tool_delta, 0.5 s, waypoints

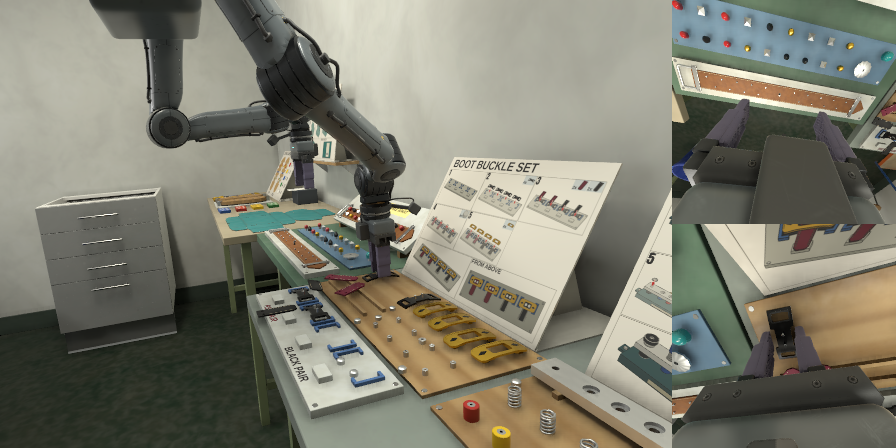R 82 302 949, 3 100 5, 27 4 -96, 32. L -103 128 1284, 0 100 0, 33 0 -94, 94. Base. Camera 1130, -1 20 98, 100 7 0

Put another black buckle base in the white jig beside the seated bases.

R500500507501501500480 B500500500
